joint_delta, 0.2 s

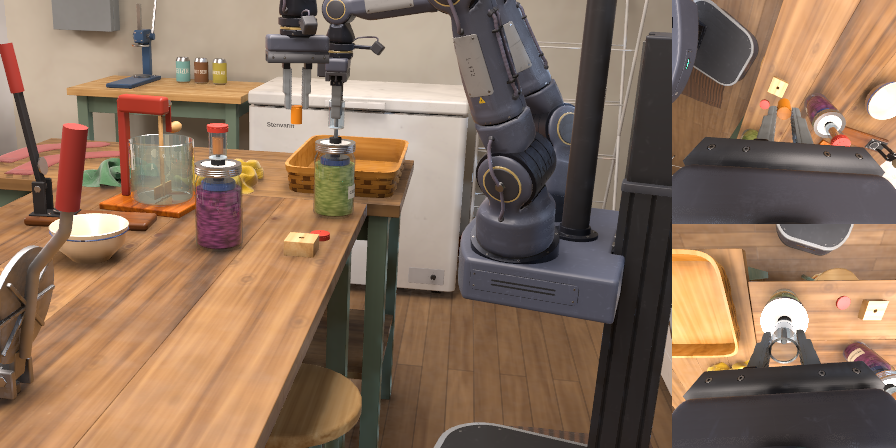R joints -46 41 -43 71 7 80 -10, 521 -90 239, 0 0 -100, -31 95 0, 35. L joints -11 17 -1 77 -20 89 -45, 468 232 305, 0 0 -100, 84 55 0, 20. Torso joints 453. Base. Camera -172 1571 530, 37 -88 -29, -92 -39 3

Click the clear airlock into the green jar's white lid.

R501502502508501490500491 L500500500500500500500497 B500500500
